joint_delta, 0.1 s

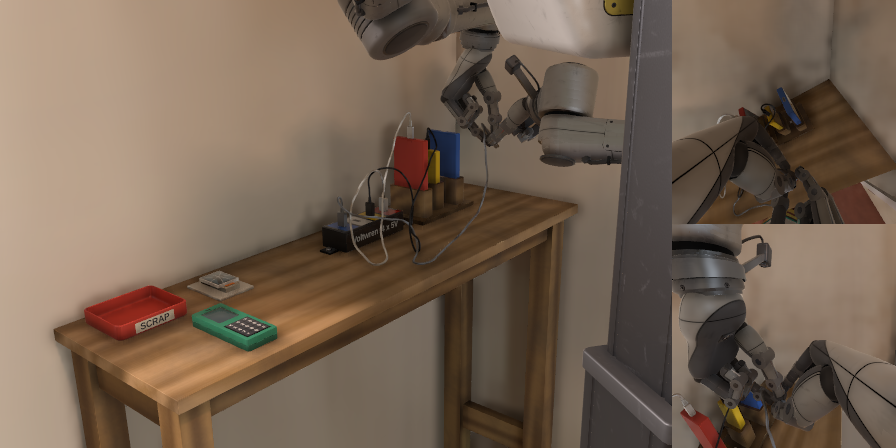R joints 18 24 -47 97 -31 -60 130, 672 -120 157, 63 45 -64, 66 -73 14, 4, tips 16 36 134, 17 66 136, 7 47 76, -11 44 70. L joints 63 -1 -53 55 42 -93 102, 682 -108 164, -33 -34 -88, -63 -61 47, 0, tips 17 -40 134, 17 -63 135, 7 -49 67, -12 -47 60. Torso joints 835. Base. Camera -574 415 449, 93 -18 -31, -21 -98 -4

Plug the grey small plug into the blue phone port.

R536494483514562401426501t500500500i501500500m500500501r500500501 L500500500500500500500501t502490497i501510497m500501500r500501500 B500500500
